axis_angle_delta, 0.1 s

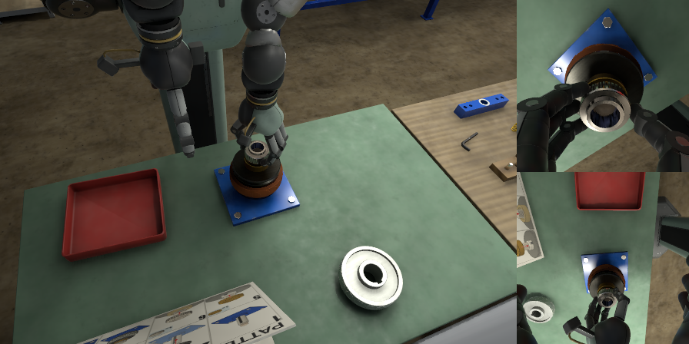R 405 -103 311, -1 -1 -100, -100 0 1, 126, tips 0 -93 133, 23 92 135, 0 92 135, -23 92 135. L 404 58 158, -1 0 -100, -72 -70 1, 52, tips 0 37 146, 23 -24 147, 0 -32 147, -23 -22 147. Base. Camera 855 -131 716, -56 24 -80, 35 94 4

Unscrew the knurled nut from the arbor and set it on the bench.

right position: 0.0 0.0 0.0; thumb: 0.0 0.0 0.0; index: 0.0 0.0 0.0; middle: 0.0 0.0 0.0; ring: 0.0 0.0 0.0
left position: 0.0 0.0 0.0; rotation: 0.02 -0.01 1.00 28.3; gripper: 3.9; thumb: 0.0 -1.4 -0.3; index: 0.0 0.4 -0.2; middle: 0.0 0.8 -0.2; ring: 0.0 0.2 -0.1
base: 0.0 0.0 0.0
